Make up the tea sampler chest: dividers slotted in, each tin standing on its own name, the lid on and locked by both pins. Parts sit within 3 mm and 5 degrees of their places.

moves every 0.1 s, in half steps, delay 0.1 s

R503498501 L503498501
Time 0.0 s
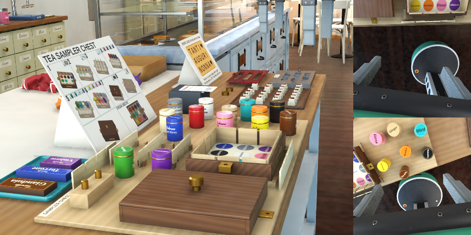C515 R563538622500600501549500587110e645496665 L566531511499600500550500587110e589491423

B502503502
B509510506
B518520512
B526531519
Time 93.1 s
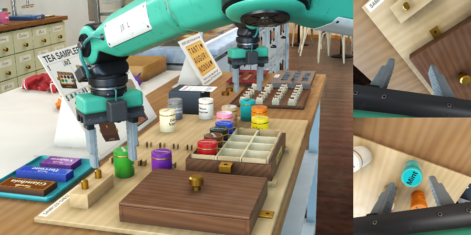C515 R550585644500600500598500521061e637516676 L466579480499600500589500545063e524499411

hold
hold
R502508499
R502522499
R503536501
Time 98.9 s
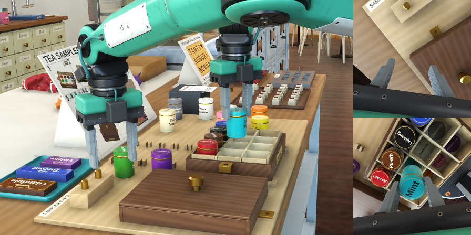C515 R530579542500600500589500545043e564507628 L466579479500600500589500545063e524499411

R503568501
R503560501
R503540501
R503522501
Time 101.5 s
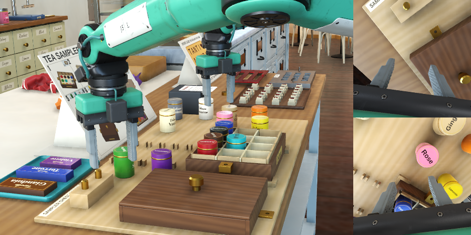C515 R524583599500600500589500546058e592511658 L466579480500600500589500545063e524499411

R492500619
R491498617
R490498620
R489498618
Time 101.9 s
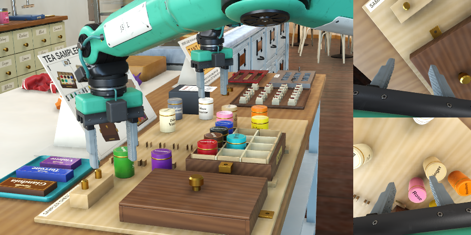C515 R521583623500600499589500546061e603512665 L466579480500600500589500545063e524499411

R491500614
R492502604
R494506581e507502503
R496508554
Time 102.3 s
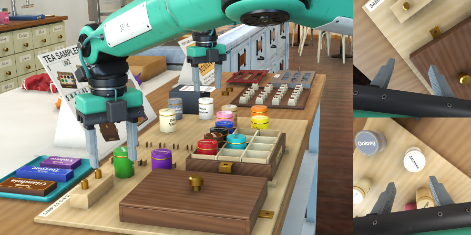C515 R519583646500600499589500545061e609514668 L466579480499600500589500545063e524499411

R498508527
R499508510
R501504502
hold
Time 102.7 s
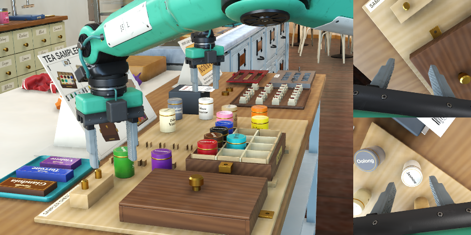C515 R518585652500600500589500546061e609515668 L466579480499600500589500545063e524499411

hold
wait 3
R501498497
hold
hold
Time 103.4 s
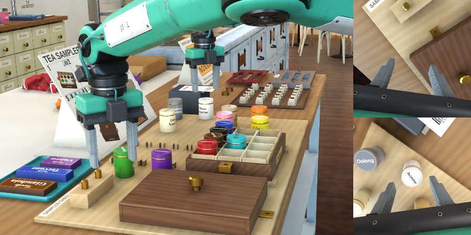C515 R518585652500600500589500546061e609515668 L466579480499600500589500545063e524499411

hold
R503508498
R503522498501500502500
R502538499
R503544501
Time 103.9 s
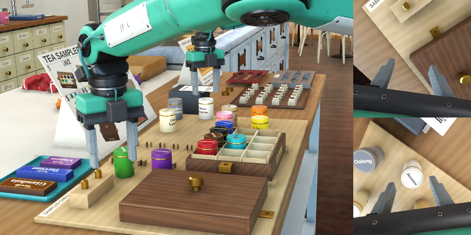C515 R518589651500600500589500546061e609516668 L466579480499600500589500545063e524499411

R503536501
R502524499
R502512499
R502506499
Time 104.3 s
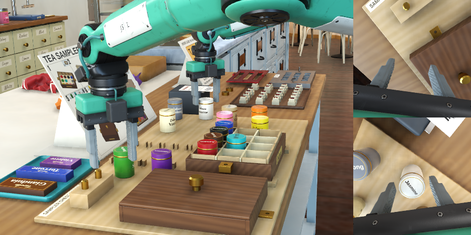C515 R518596652500600500589500546061e608519668 L466579480500600500589500545063e524499411

hold
hold
R502498499500500500474
hold
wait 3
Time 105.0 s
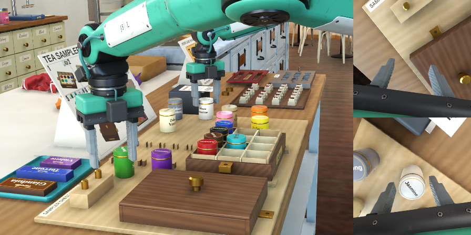C515 R518596652500600500589500546061e608519668 L466579480499600500589500545063e524499411

hold
hold
hold
hold
R502498499500500500490
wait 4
R502480499
R502458499
R502424499
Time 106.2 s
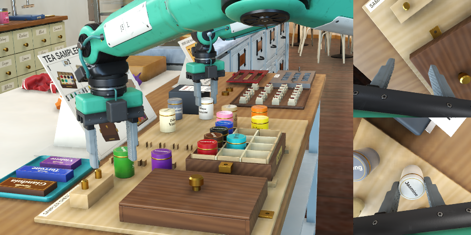C515 R518596652500600500589500546043e608519668 L466579480500600500589500545063e524499411

R504402491
R509402461e501460497
R513424430e493460493
R517456402
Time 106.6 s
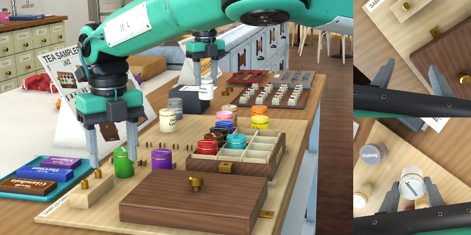C515 R519578649499600500589501545043e610512668 L466579480499600500589500545063e524499411

R518482390
R519496384
R519498384
R520498381
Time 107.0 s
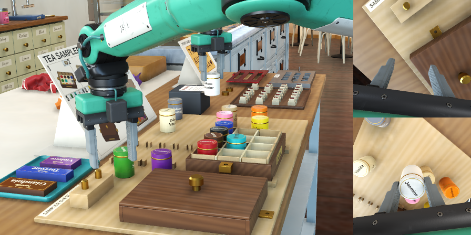C515 R522573627500600501589500545043e607508666 L466579480500600500589500545063e524499411

R521500383e453490473
R519500384
R519498384
R521498383
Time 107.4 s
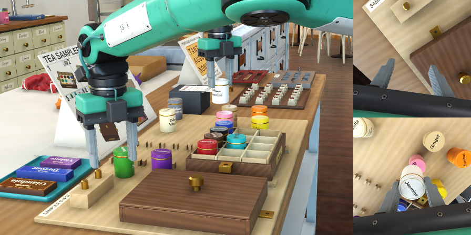C515 R526573603500600501589500545043e598506661 L466579480500600500589500545063e524499411

R521498383
R519498384e433492445
R519498384e431490439
R520500388e435494437
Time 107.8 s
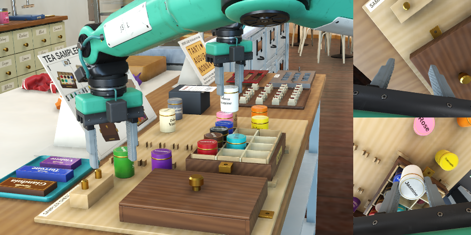C515 R530573579500600500589500545043e586505652 L466579480500600500589500545063e524499411

R520504396e440500438
R515510422e455504450
R510514451
R506514480500500500500
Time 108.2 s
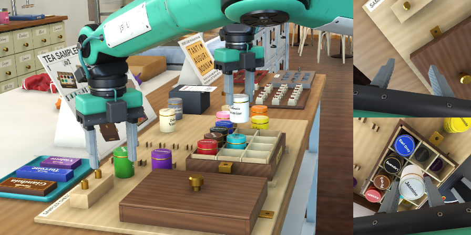C515 R534574558500600500589500546043e574504640 L466580479500600500589500545063e524499411

R503510493
hold
hold
hold
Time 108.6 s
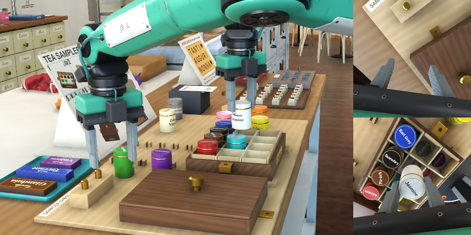C515 R534577555500600501589500546043e572505638 L466579480500600500589500545063e524499411

hold
hold
R503498505
hold
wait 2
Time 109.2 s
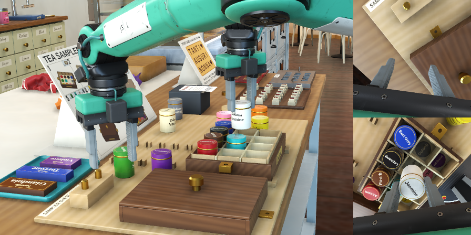C515 R534577555500600501589500546043e572505638 L466579479500600500589500545063e524499411

R503516501
R503534501
R503558501498500501500
R503568501
